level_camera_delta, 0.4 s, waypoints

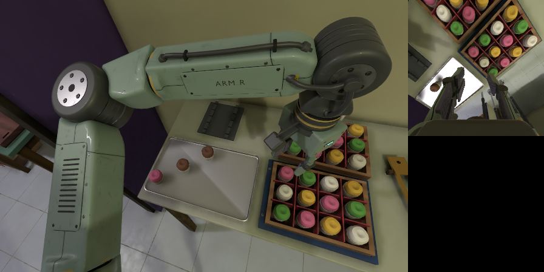R 145 400 199, 0 100 0, 45 0 -89, 48. Base. Camera 584, -10 82 56, 99 12 0

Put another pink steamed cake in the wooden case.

done
